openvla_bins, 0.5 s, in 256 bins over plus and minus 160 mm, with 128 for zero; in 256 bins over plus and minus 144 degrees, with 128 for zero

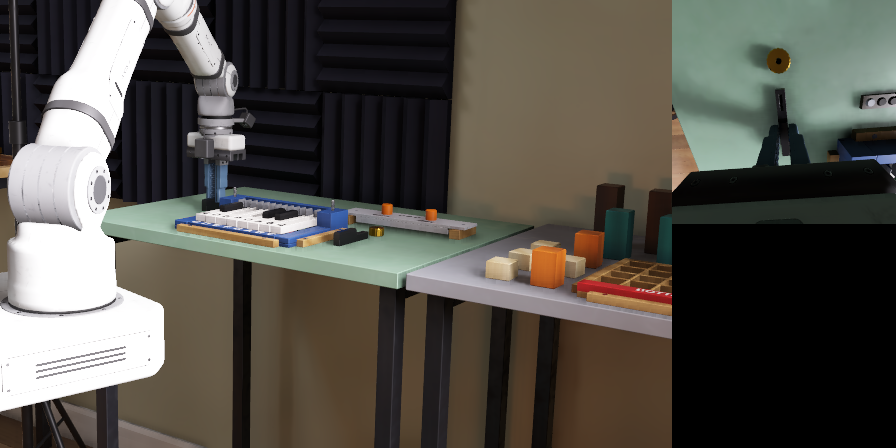R -234 -55 1953, -2 98 17, 83 12 -54, 12. Base. Camera 1119, 3 -98 -18

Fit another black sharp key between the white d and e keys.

131 110 119 128 128 128 19 128 128 128
